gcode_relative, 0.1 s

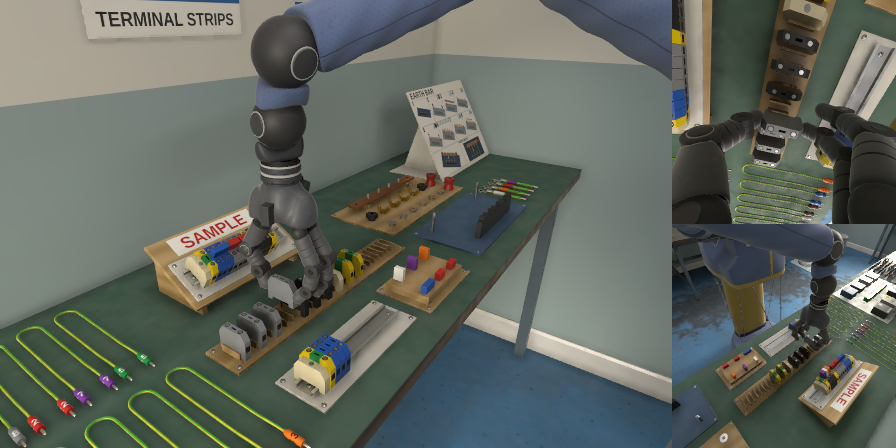R 688 -119 76, 0 0 -100, -96 -29 0, 57, tips 0 -38 176, 15 50 178, -15 33 178. Camera 203 308 473, 60 -68 -41, -75 -66 1

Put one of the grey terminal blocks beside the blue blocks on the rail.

G91 G1 X-19.8 Y-0.3 Z4.3 A0.0 B0.0 C0.0 S42.2
